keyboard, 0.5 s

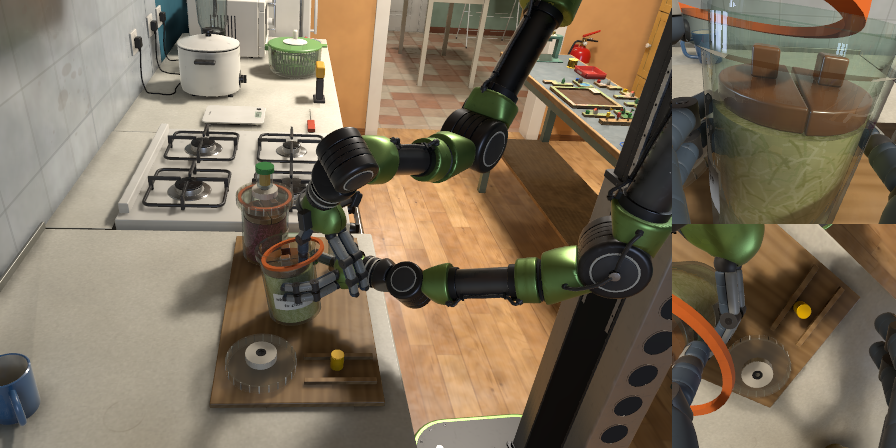R 20 581 785, 14 99 -6, 70 -14 -70, 124, tips 0 -67 148, 12 74 146, -12 73 146. L -49 666 881, -99 14 -5, -4 5 100, 98, tips 0 59 144, 12 -55 148, -12 -56 148. Base. Camera 774, 3 53 85, 100 -6 0

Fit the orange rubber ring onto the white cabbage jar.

R> a10 w11 q1 z2 L> x15
